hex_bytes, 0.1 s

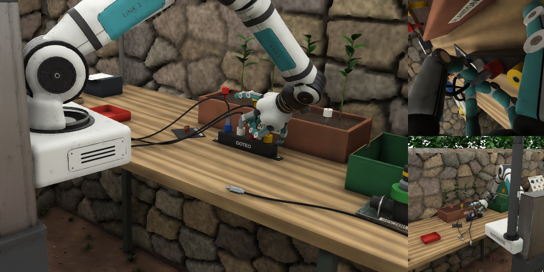R 157 397 1270, -43 61 66, -58 37 -72, 6, tips 0 -10 129, 92 -30 144, -3 11 127, -11 1 127, -90 -29 145. Base. Camera 476, 1 33 95, 100 -4 0

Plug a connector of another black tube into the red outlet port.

800800800800800800F02800800800800800800800800800800800800800800800800800800
